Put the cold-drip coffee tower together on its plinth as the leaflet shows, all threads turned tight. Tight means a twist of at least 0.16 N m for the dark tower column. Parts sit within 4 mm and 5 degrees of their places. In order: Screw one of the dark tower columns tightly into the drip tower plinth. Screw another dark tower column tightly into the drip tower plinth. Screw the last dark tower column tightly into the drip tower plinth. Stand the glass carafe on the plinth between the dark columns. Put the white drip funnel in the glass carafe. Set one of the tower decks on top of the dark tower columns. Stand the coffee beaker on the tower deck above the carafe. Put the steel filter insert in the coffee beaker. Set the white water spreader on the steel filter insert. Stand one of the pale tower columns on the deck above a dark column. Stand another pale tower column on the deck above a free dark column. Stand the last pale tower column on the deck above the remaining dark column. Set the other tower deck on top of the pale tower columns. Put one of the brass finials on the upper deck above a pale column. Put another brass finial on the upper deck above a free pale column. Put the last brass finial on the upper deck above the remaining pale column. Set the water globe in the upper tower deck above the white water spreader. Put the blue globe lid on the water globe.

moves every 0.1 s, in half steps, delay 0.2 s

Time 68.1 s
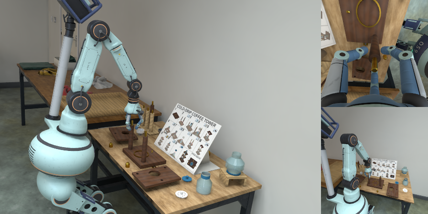C517 R475668682500600500401500489035t500475647i522512646m477513646e426535664

R500500500502512501500t500508495i489494494m510494494
R500502500502552501500t500520488i475485482m524486483
R500502500500596500500t500524485i471483477m528484478
R500500500500614500500t500522487i473485480m526485481
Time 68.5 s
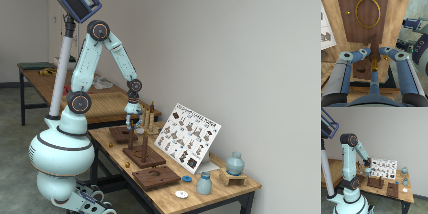C517 R475668682500600501400500496022t500481647i517509647m483509647e426535664

R500498500500618500500t500526484i468483475m530483476
R500498500502620501500t500529481i465481470m533481472
R500498500502618501500t500530480i463480468m535480470
R500498500502620501500
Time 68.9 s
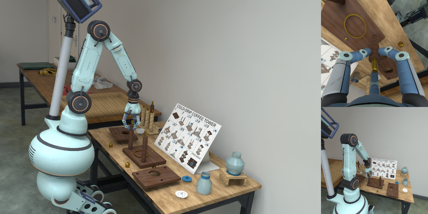C517 R475668682500600500424500565020t500483646i516509646m484509646e426535664

R499498502500620500500
R499498502500620500500
R499498502502618501500
R499498502502620501500
